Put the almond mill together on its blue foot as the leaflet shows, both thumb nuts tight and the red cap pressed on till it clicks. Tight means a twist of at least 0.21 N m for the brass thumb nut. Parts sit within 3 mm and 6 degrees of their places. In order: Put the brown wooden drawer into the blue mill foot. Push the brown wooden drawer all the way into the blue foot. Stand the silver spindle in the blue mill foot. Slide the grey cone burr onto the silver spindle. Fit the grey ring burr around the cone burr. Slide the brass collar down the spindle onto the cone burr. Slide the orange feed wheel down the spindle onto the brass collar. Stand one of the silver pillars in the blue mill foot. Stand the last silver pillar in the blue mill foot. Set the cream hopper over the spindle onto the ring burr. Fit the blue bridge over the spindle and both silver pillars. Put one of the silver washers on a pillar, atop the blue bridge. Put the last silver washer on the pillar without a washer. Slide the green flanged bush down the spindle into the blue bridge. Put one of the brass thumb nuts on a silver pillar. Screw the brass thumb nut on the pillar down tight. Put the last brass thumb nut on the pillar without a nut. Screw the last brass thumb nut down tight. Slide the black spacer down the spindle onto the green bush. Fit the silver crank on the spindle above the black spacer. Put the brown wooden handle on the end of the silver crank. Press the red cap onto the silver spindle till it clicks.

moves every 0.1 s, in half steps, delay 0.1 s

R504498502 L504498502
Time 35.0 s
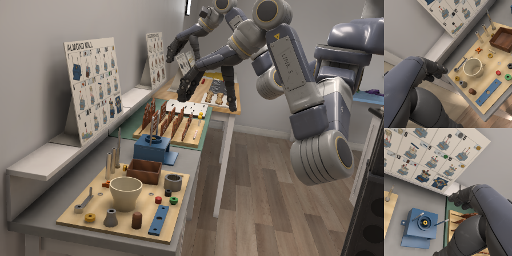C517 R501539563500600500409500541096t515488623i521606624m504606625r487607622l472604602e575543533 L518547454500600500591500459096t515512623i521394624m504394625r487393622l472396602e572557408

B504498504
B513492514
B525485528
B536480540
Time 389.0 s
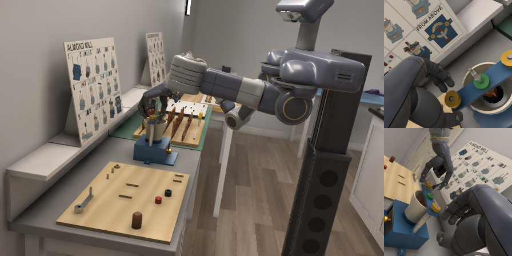C517 R495586628473585455461447425020t515530624i521564625m504564625r488565622l472567609e570604647 L478594574499600503598502480054t516489625i524419626m506420625r490458559l478460553e505538487

Lr500500503l500500502
Lr500500502l500500502
L500500498500500498500r500500502
L496504498497496488500
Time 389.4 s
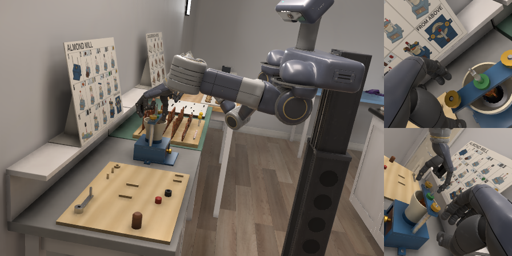C517 R495586628473585455461447425020t515530624i521564625m504564625r488565622l472567609e570604647 L477594574499600503598502480070t515496625i523411626m506411625r490459564l478460558e505539487

L490508499494494478500r500500502l500500501
L484510499492492471500
L480512499492492467500l501500501
L484512501494494470500
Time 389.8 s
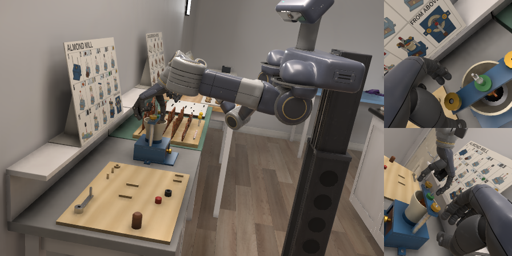C517 R495586628473585455461447425020t515530624i521564625m504564625r488565622l472567609e570604647 L475596574517599499597483485070t515496625i523411626m506411625r490459566l478461559e504542493

L490508499496494478500
L496502498499496488500
hold
hold
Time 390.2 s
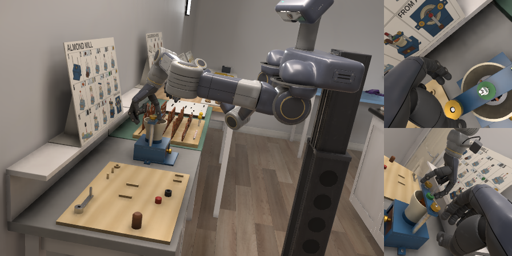C517 R495586628473585455461447425020t515530624i521564625m504564625r488565622l472567609e570604647 L473597575531595497594469489070t515496625i523411626m506411625r490459567l479461559e504543496

hold
L485498487500500502500e500494498
L468498478498500502500e501494492
L467498482t499499500
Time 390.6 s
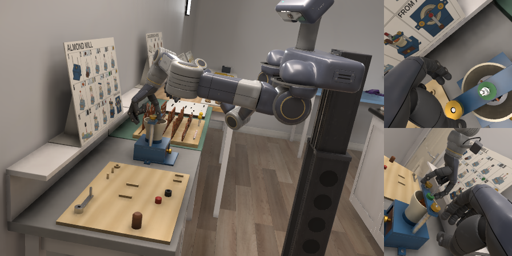C517 R495586628473585455461447425020t515530624i521564625m504564625r488565622l472567609e570604647 L471597573531595497594469489074t516499624i523411626m506411625r490459567l479461559e504543495

L467498490t499495500
L470500504t501493500
L477500518t503492500
L490498527
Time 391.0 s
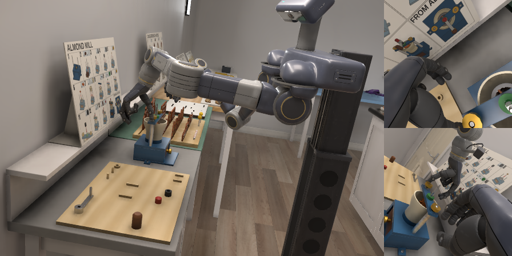C517 R495586627473585455461447425020t515530624i521564625m504564625r488565622l472567609e570604647 L464597572530595496595469489070t512496624i523411626m506411625r490459567l479461559e504543499

L502498530t504498501
L518498529t506500501
L530498522t505502501
L534498506t503505500
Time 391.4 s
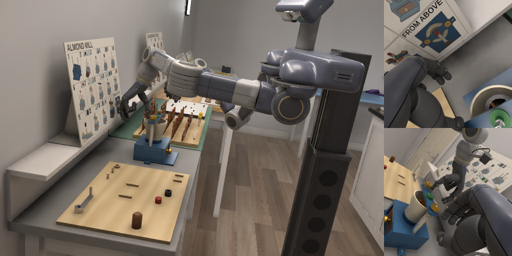C517 R495586628473585455461447425020t515530624i521564625m504564625r488565622l472567609e570604647 L465597578530595496595469489062t515488625i523411626m506411625r490459567l479461559e504544504

L537500489t503509500e499492482
L528500474t499511500
L515498465t495511499
L501498462t492509499
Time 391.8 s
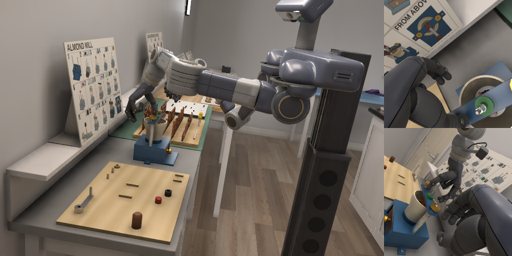C517 R495586628473585455461447425020t515530624i521564625m504564625r488565622l472567609e570604647 L471597577530595496595470489069t524495625i523411626m506411625r490459567l479461559e504542499

L485500465t491503499
L476500478t492498500
L471500490t493495500
L470500504t496493500
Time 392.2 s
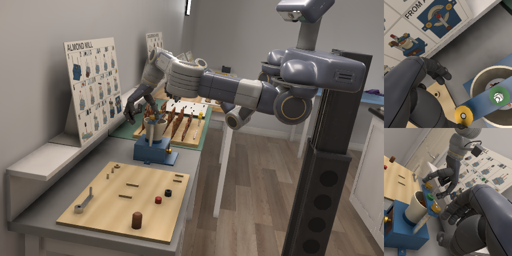C517 R495586627473585455461447425020t515530624i521564625m504564625r488565622l472567609e570604647 L468597572530595496595469489078t513503624i523411626m506411625r490459567l479461559e504543496

L477500516t500493500
L490498523t502494501
L502498528t504497501
L516498527t508498501
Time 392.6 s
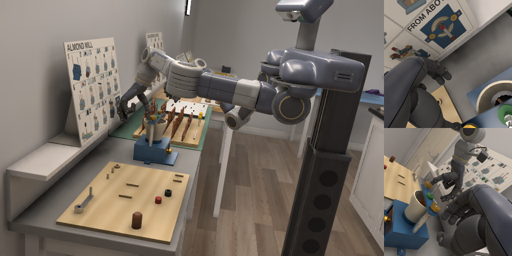C517 R495586628473585455461447425020t515530624i521564625m504564625r488565622l472567609e570604647 L463598575531595496594469489070t507496623i523411626m506411625r490459567l479461559e504544500

L530500524t511500501
L539502509t511505501e500496498
L541502491t508509500e499494480
L534500473t504514500e498494470
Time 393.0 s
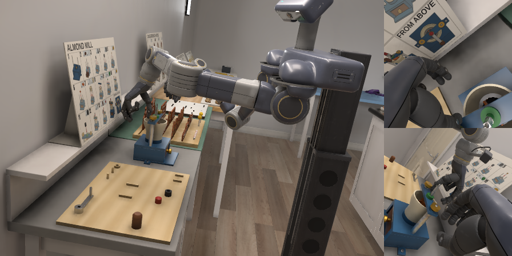C517 R495586628473585455461447425020t515530624i521564625m504564625r488565622l472567609e570604647 L468597579530595496595469489060t519486625i523411626m506411625r490459567l479461559e504543502

L517498463t498513499e498500468
L499498462t495508499e498502474
L486500469t494503500
L476500480t493498500
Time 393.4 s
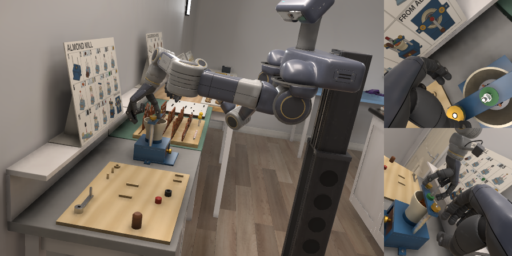C517 R496586627473585455461447425020t515530624i521564625m504564625r488565622l472567609e570604647 L471597573530595496595470489077t521503624i523411626m506411625r490459567l479461559e504543496

L469500488t493495500
L470500500t495491501
L475500514t500491501
L488500525t503492501
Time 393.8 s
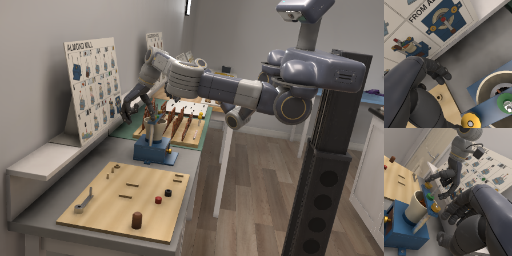C517 R495586627473585455461447425020t515530624i521564625m504564625r488565622l472567609e570604647 L464598572530595496595469489074t510500624i523411626m506411625r490459567l479461559e504544499

L500498530t504495500
L516498529t508496501
L530500524t510500501
L539500507t509504501e500494498
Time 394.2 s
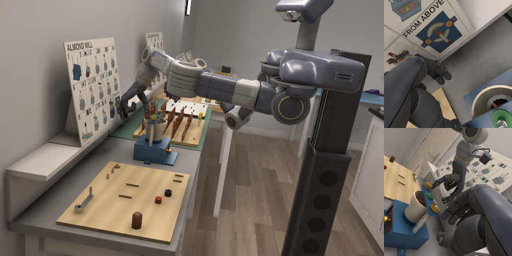C517 R495586628473585455461447425020t515530624i521564625m504564625r488565622l472567609e570604647 L464597578531595496595469489062t512488624i523411626m506411625r490459567l479461559e504544504

L539500489t506509500
L530500472t502512500
L515500463t497511499
L499500464t494509499
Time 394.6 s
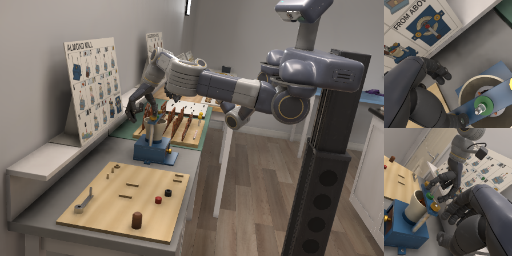C517 R495586628473585455461447425020t515530624i521564625m504564625r488565622l472567609e570604647 L471598577530595496595470489068t525494625i523411626m506411625r490459567l479461559e504543498

L486500467t492505499
L476498476t491499500
L469498486t490495500
L468498500t493492500
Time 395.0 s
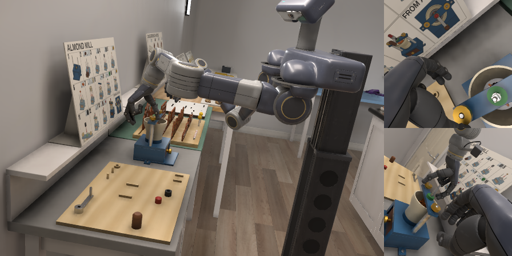C517 R496586627473585455461447425020t515530624i521564625m504564625r488565622l472567609e570604647 L468598572530595496595469489079t515505624i523411626m506411625r490459567l479461559e504544496

L473500514t498491500
L488500525t501493500
L502498528t504496501e502494534
L518496527t506498501
